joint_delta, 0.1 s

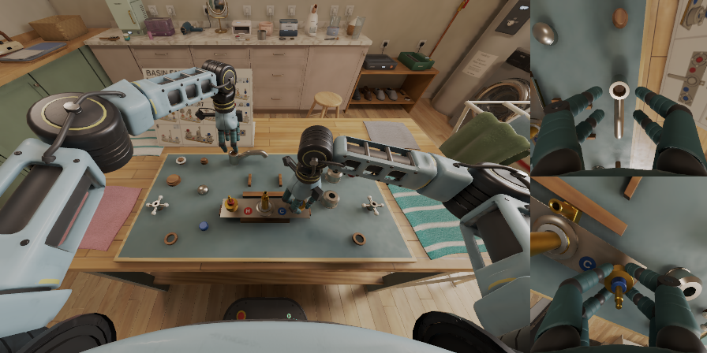R joints 75 40 -80 117 -101 95 -46, 398 -103 72, 0 0 -100, 53 -85 0, 14, tips 19 -14 131, 19 16 131, -19 16 131, -19 -16 131. L joints 100 11 -110 47 -70 84 33, 613 116 120, 0 0 -100, 100 0 0, 42, tips 19 29 131, 19 -29 131, -19 -29 131, -19 29 130. Torso joints 699. Base. Head 0 51. Camera 131 0 533, 63 0 -78, 0 -100 0

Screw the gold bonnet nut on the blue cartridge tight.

R483498518503487513845486t499512495i500480491m500483493r500519492 Lt500500500i500500500m500500500r500500500 B500500500
